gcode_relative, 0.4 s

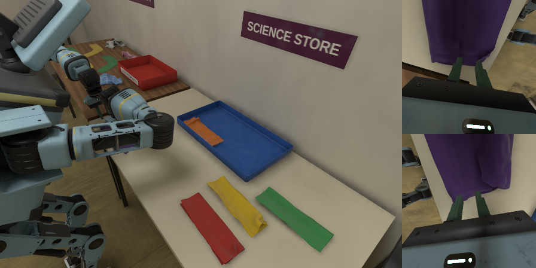R 399 -14 67, 15 2 -99, 98 10 15, 28. L 388 206 66, 10 -4 -99, -99 0 -10, 30. Base. Camera 105 -842 714, 53 58 -62, 75 -66 2

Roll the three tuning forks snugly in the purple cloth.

T1 G91 G1 X-29.6 Y-23.4 Z-13.2 A-0.7 B6.3 C0.0 S28.4
T2 G91 G1 X-29.5 Y-3.7 Z-11.5 A1.8 B8.9 C-4.1 S32.8
